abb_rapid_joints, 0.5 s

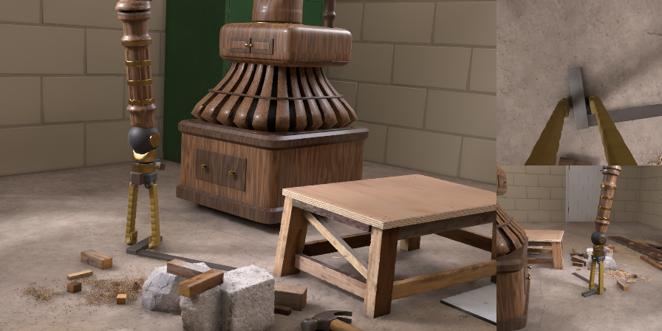R joints -8 89 98 0 -7 -16, 687 97 25, -1 0 -100, -41 91 0, 56. Camera 1877 1690 638, -71 -68 -18, -70 71 5
MoveAbsJ [-8.3,89.3,98.1,0.1,-7.0,-16.0], vmax, fine, tool0;
g_MoveTo 56.1;

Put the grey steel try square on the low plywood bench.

MoveAbsJ [-8.3,89.5,98.0,0.1,-7.2,-16.0], vmax, fine, tool0;
g_MoveTo 2.4;
